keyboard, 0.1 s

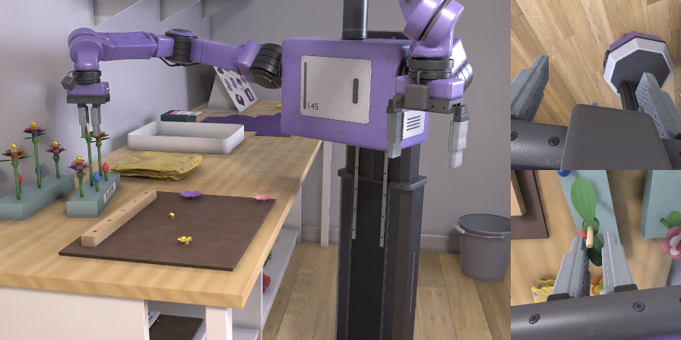R -415 306 1539, 0 100 0, -100 0 7, 18. L 269 230 964, 0 100 0, -74 0 67, 94. Base. Camera 484, 0 26 97, 100 0 0

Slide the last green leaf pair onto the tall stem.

R> z10
